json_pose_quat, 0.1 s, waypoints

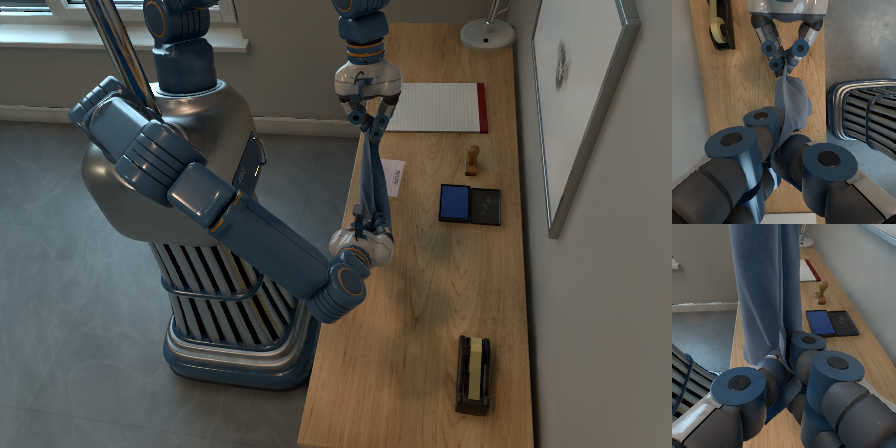R 528 -271 1035, 13 90 -41, 99 -14 -1, 0, tips 0 -4 116, 17 8 120, -18 8 120. L 522 -183 1203, 7 -27 -96, -100 2 -8, 0, tips 0 4 116, 17 -8 120, -17 -8 120. Camera 632 -872 1811, -17 60 -78, 98 17 -9
{"right": {"position": [0.528, -0.271, 1.035], "rotation": [0.358, -0.635, -0.549, -0.409], "gripper": 0.000, "thumb": [0.000, -0.004, 0.116], "index": [0.017, 0.008, 0.120], "middle": [-0.018, 0.008, 0.120]}, "left": {"position": [0.522, -0.183, 1.203], "rotation": [0.067, 0.691, -0.709, 0.121], "gripper": 0.000, "thumb": [0.000, 0.004, 0.116], "index": [0.017, -0.008, 0.120], "middle": [-0.017, -0.008, 0.120]}}

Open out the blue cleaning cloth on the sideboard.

{"right": {"position": [0.531, -0.273, 1.038], "rotation": [0.342, -0.638, -0.556, -0.408], "thumb": [0.000, 0.007, 0.108], "index": [0.016, -0.001, 0.115], "middle": [-0.015, -0.001, 0.115]}, "left": {"position": [0.525, -0.181, 1.201], "thumb": [0.000, -0.008, 0.108], "index": [0.015, 0.001, 0.115], "middle": [-0.016, 0.001, 0.115]}}
